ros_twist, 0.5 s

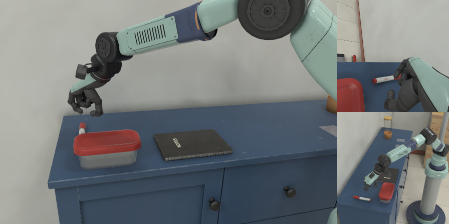R 603 -492 93, -6 -6 -100, 77 -64 -1, 17, tips 16 24 106, 17 69 107, 6 43 74, -10 40 66, -21 39 59. Camera 570 279 406, -25 -90 -37, -97 25 3

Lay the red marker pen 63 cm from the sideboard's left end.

twist: {linear: {x: 0.034, y: -0.078, z: -0.031}, angular: {x: -0.05, y: 0.02, z: 0.69}}
gripper: {position: 0.019}
thumb: {thumb_x: 0.002, thumb_y: -0.003, thumb_z: 0.002}
index: {index_x: 0.000, index_y: 0.004, index_z: 0.002}
middle: {middle_x: 0.000, middle_y: 0.000, middle_z: 0.002}
ring: {ring_x: 0.000, ring_y: 0.000, ring_z: 0.000}
little: {little_x: 0.000, little_y: 0.000, little_z: 0.000}
